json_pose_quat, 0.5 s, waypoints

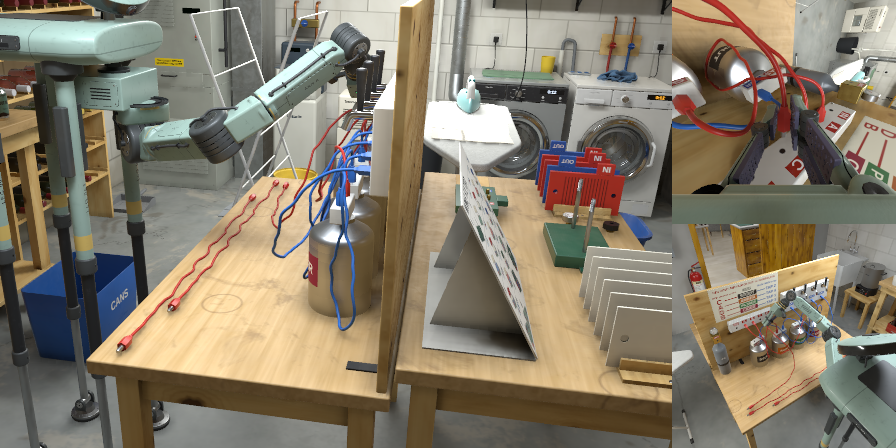R 803 99 1142, 12 71 -69, -2 70 71, 15. Base. Camera 1012 -1553 1458, -16 92 -36, 98 18 3
{"arm": {"position": [0.803, 0.099, 1.142], "rotation": [0.059, 0.014, 0.920, 0.386], "gripper": 0.015}, "base": [0.000, 0.000, 0.000]}

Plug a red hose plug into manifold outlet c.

{"arm": {"position": [0.817, 0.097, 1.142], "rotation": [0.063, 0.017, 0.921, 0.385], "gripper": 0.000}}
